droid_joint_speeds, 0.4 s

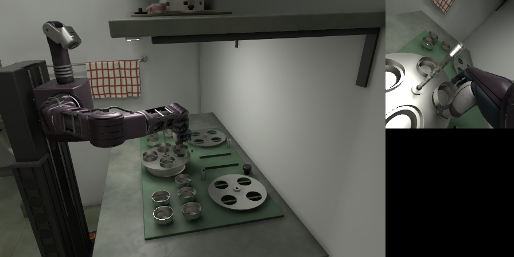R joints 100 48 -105 103 116 -49 -37, 473 -86 943, 0 0 -100, 15 99 0, 35, tips 13 8 104, 12 71 105, 6 38 52, -9 35 47, -18 35 43. Torso joints 618. Base. Camera 499 -1017 1424, 3 92 -39, 100 -4 -3

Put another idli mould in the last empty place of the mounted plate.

[-0.04, 0.00, -0.03, 0.01, -0.03, 0.06, 0.00, 0.76, 0.000, 0.000, 0.000, 0.000, 0.000, 0.000, 0.000, 0.000, 0.000, 0.000, 0.000, 0.000, 0.000, 0.000, 0.000, -0.002, 0.000, 0.000, 0.000]
